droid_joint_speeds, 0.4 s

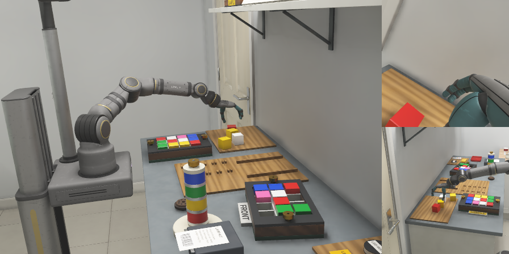R joints -61 65 -58 62 36 26 37, 652 311 1009, 27 18 -95, 95 -19 23, 63, tips 13 1 105, 18 76 105, 4 77 105. Torso joints 595. Base. Camera 211 -1386 1493, 14 95 -28, 98 -16 -7

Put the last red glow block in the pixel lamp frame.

[0.05, 0.21, -0.03, -0.26, -0.02, 0.06, 0.22, 0.22, 0.000, 0.000, 0.000, 0.000, 0.000, 0.000, 0.000, 0.000, 0.000, 0.000, 0.000, 0.000, 0.000]
